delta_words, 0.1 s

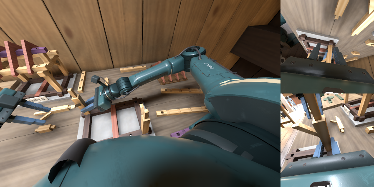R -250 356 237, -88 40 -24, -26 0 97, 23. L -365 318 174, 55 82 15, -26 0 97, 44. Base. Head -30 48. Camera 443, 0 74 67, 100 0 0

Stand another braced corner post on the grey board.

R down 3 tipaway 0 close 22 L right 0 B500500500
